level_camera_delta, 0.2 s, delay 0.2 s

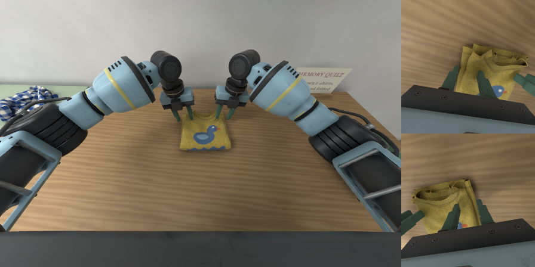R 93 388 397, -17 99 -1, 99 17 4, 39. L -65 387 387, 17 99 0, 99 -17 3, 43. Base. Head 0 52. Camera 1231, 0 79 62, 100 0 0

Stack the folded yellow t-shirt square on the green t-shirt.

R499519500500500496500 L501519499500500505500 E501500
